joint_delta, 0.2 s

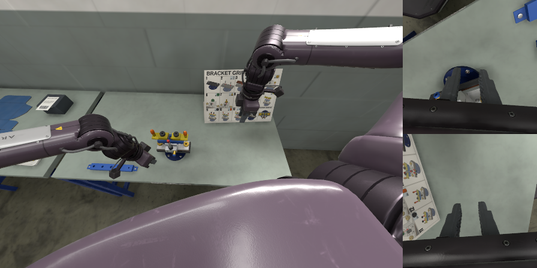R joints 131 60 -133 116 -76 14 70, 427 -299 232, 0 0 -100, -94 33 0, 25. L joints 99 46 -118 122 -56 -11 110, 405 124 119, 14 -17 -98, 79 62 0, 28. Torso joints 799. Base. Camera 122 -21 677, 52 -16 -84, -30 -96 0

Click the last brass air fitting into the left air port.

R498500499500502498500500 L532442475429427589399500 T502 B500500500
